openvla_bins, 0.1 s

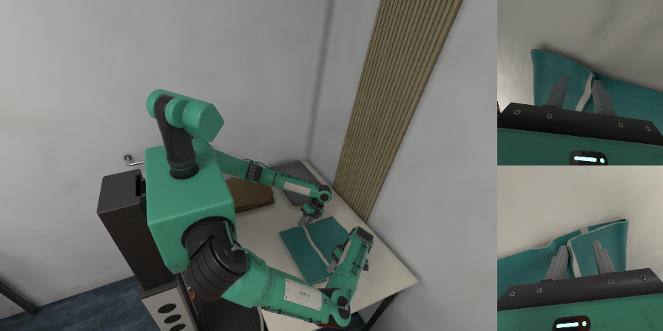R 378 464 1075, -39 81 44, -85 -14 -50, 41. L 291 308 1271, -38 82 43, 85 13 51, 40. Base. Camera 1080, -2 -79 -62

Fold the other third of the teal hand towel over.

131 124 126 129 130 125 94 132 123 126 131 130 126 94 128 128 128
